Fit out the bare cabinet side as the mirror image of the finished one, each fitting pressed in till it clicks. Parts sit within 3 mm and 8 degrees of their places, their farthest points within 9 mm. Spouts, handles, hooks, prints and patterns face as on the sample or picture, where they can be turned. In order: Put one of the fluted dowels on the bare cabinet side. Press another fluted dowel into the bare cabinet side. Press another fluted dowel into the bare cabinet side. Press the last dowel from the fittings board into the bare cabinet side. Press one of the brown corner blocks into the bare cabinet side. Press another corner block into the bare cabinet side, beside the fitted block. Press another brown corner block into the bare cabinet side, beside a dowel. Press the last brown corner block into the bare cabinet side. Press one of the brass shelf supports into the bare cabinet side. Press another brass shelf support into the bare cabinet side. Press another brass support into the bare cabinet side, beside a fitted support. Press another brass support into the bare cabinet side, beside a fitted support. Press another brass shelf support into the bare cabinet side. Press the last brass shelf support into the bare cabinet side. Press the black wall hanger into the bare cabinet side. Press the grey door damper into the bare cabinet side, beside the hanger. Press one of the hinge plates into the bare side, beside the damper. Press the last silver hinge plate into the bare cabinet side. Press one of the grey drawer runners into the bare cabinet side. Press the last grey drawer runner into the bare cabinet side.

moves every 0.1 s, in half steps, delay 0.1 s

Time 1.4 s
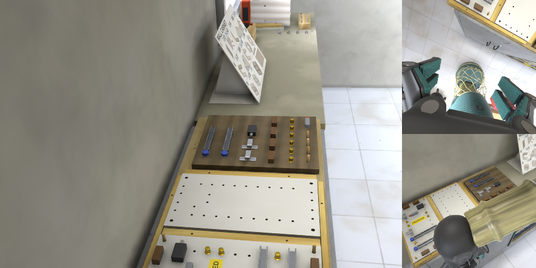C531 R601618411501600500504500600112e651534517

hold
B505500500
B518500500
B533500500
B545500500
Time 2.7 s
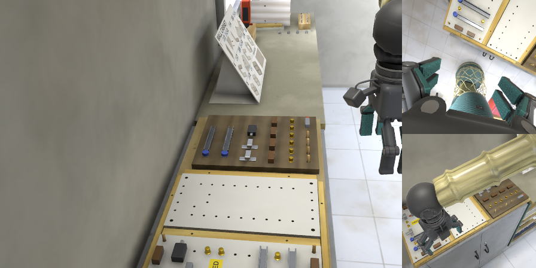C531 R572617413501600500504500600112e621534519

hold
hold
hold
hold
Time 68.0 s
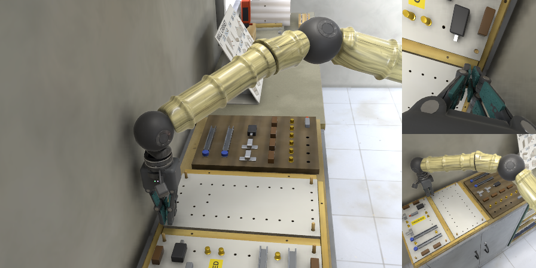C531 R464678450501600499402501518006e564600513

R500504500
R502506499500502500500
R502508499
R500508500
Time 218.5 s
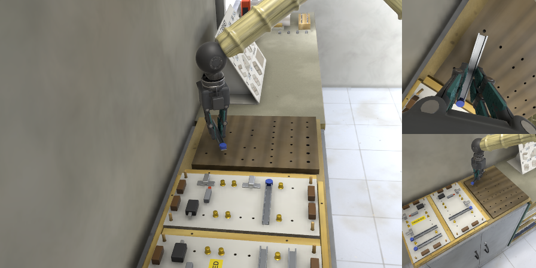C531 R498671529500600501596500529016e602560556

R548500427500416497500e512502523
R548500427499416498500e511504522
R548500427499418498500e507508520
R548500427499418498500e501510519
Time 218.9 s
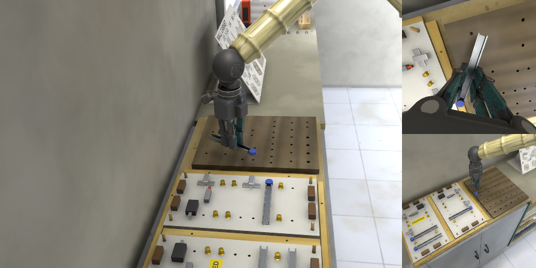C531 R509671513500600501559499580016e605560560

R547500428499418498500e499512516
R547500428499418498500e495514514
R548500427499418498500e491516512
R548500427499418498500e489514508
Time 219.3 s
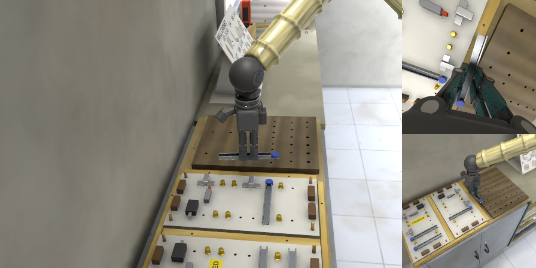C531 R519671497500600501500499600016e605562563

R548500427499416498500e486516505
R547500426499416498500e484518502
R548500427499418498500e482520499
R547504428499418498500e478520494
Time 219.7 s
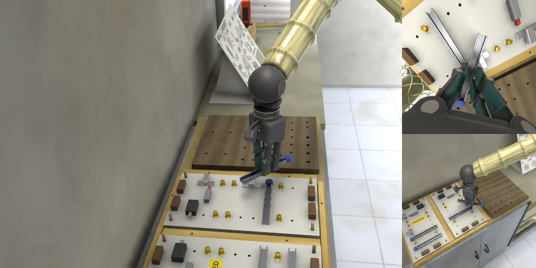C531 R530671481500600501440500580016e602565564

R546508431499422498500e476520491
R541512438499430498500e474520489
R532516449499442498500e476520491
R523522463499458498500e478518491
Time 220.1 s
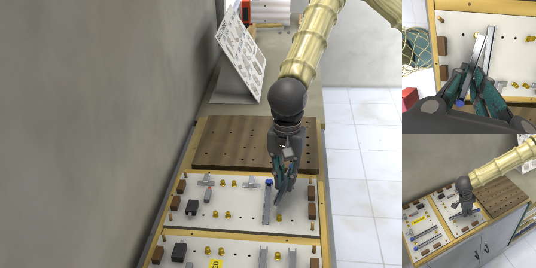C531 R539673467501600500406501535016e597569562

R515526477499474498500e482516493
R509522488498486501500e488512497
R504518495
hold
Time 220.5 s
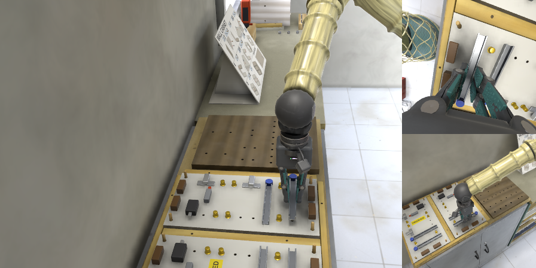C531 R542678462501600500402501518016e593572560

hold
hold
R500502500
R500506500
R500506500
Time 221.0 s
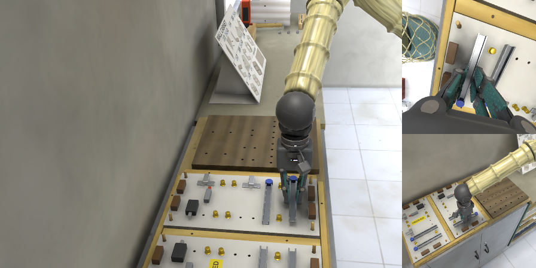C531 R542679462501600499402501518016e593573560

R500506500
R500508500
R500510500
R500516500502498499500
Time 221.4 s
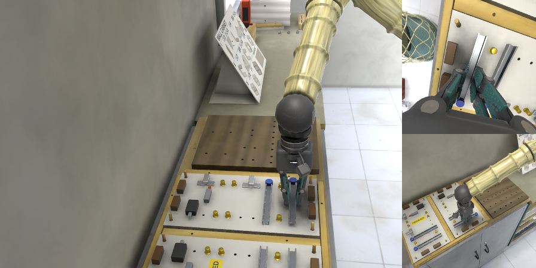C531 R542681462501600499402501518016e592573559

R500522500
R500524500500500500500
R500532500
R500536500e486518498
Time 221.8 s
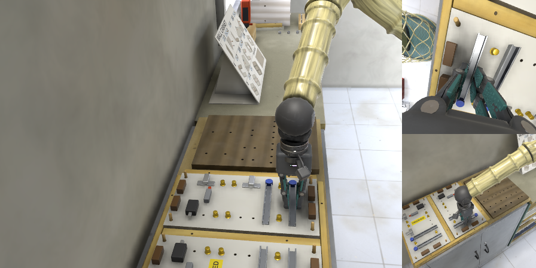C531 R542682462501600499402501518016e591574559

Re487518499
R500524500
R500510500
R500500500
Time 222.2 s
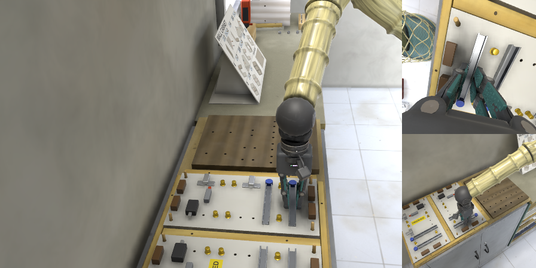C531 R542682462500600500402501518016e591574559

R500494500
R500492500
hold
hold
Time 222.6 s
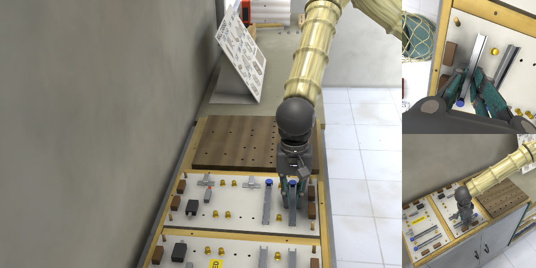C531 R542682462501600500402501518016e592573559

hold
R500494500500500500510
R500494500500500500509
hold
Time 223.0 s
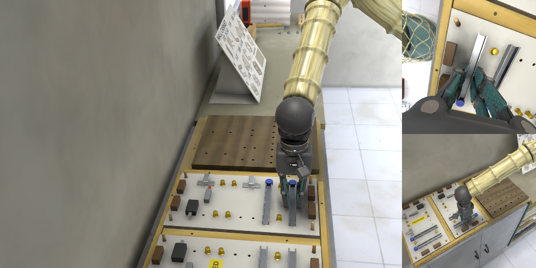C531 R542682462501600499402501518023e592573559

hold
R500500500
R500492500
R500478500
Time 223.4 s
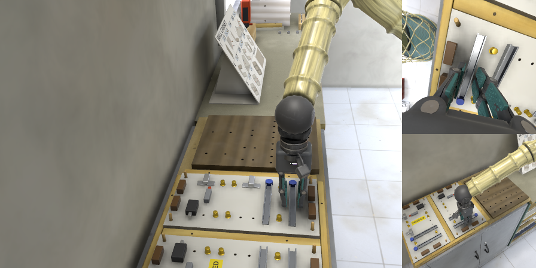C531 R542681462501600500402501518026e592573559

R497460500e512492506
R491444502500500500540e515488507
R481428504500500500540e516484505
R471418504502500499540e517482503
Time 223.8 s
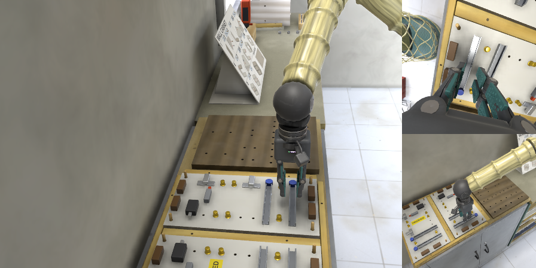C531 R540671463501600499402501518032e595571560

R464416504502500499540e513484498
R455418506500500500540e508486494
R449422508500500500530e504488492
R447428509e501492487
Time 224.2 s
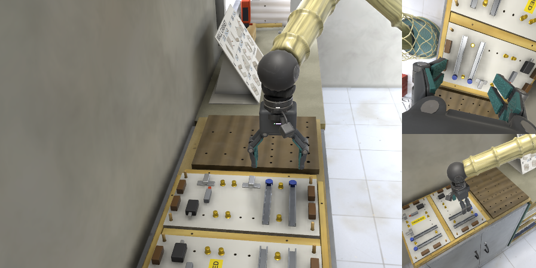C531 R531653464501600499402501518107e598567560

R449438508e498494484
R456448508e497494485
R466462505e496496488
R478476501e496498491
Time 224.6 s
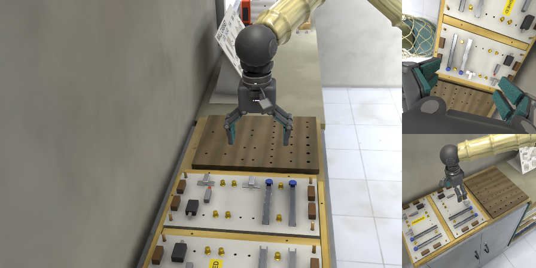C531 R521640466502600499402502518112e597566557

R490490500
hold
R500500500
hold
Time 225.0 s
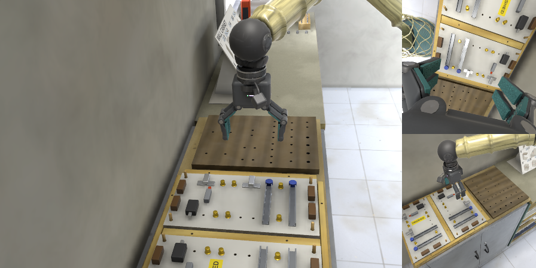C531 R519638466501600500402501518112e597566556

hold
hold
hold
hold
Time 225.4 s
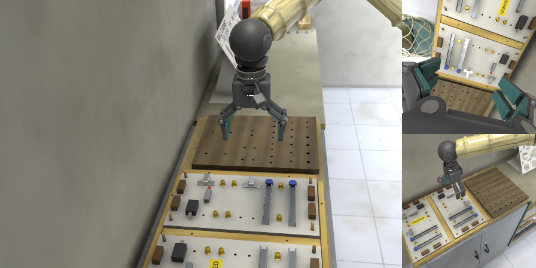C531 R518638466501600500402501518112e597566556

hold
hold
hold
hold
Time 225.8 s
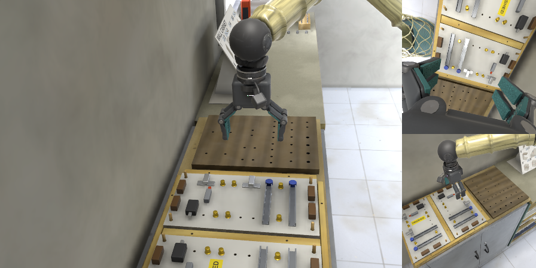C531 R518638466501600500402501518112e597566556

done
